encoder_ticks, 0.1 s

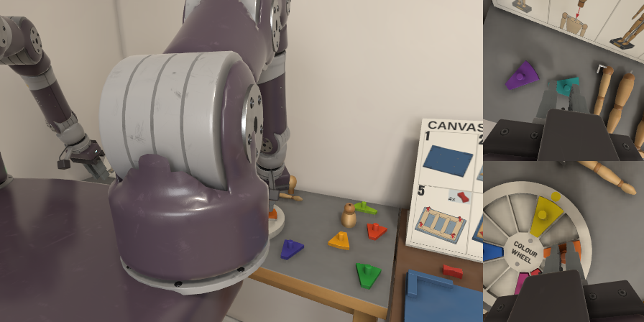R joints -6 57 -1 104 -73 -8 47, 545 -105 40, 35 17 -92, 54 -84 5, 12. L joints 36 45 33 63 44 22 -74, 546 469 66, 46 1 -89, 2 -100 0, 22. Torso joints 702. Base. Camera -139 -314 383, 89 36 -29, 37 -93 -2
1975,2698,2037,3236,1222,1960,2578,12,2456,2561,2427,2762,2553,2295,1209,22,702,0,0,2048

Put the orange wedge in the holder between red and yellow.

1995,2729,1996,3247,1125,1926,2668,0,2457,2562,2426,2762,2552,2296,1210,22,702,0,0,2048
